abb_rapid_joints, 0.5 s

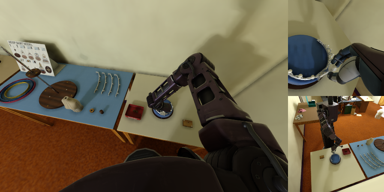R joints 87 19 -147 99 -108 71 1, 399 -205 114, 0 0 -100, 0 -100 0, 20, tips 13 23 104, 20 56 106, 5 56 105, -8 34 56, -18 33 50. Torso joints 795. Base. Head -10 56. Camera 121 -13 754, 55 -10 -83, -17 -99 0
MoveAbsJ [86.6,19.3,-146.7,99.2,-108.4,71.2,1.2], vmax, fine, tool0;
g_MoveTo 19.6;
Set_thumb [12.7,23.5,104.1];
Set_index [19.8,55.7,105.7];
Set_middle [5.3,55.7,105.0];
Set_ring [-7.9,34.1,55.6];
Set_little [-18.0,33.1,50.1];
Set_torso [794.6];
Set_base [0.0,0.0,0.0];
Set_head [-9.9,55.9];

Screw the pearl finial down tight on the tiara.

MoveAbsJ [86.5,20.1,-146.9,102.0,-114.1,72.1,0.2], vmax, fine, tool0;
Set_thumb [12.7,23.6,104.0];
Set_index [19.9,56.2,105.8];
Set_middle [5.3,56.0,105.1];
Set_ring [-7.9,34.2,55.5];
Set_little [-17.8,33.1,50.2];
Set_base [0.0,0.1,0.0];
Set_head [-9.9,55.8];
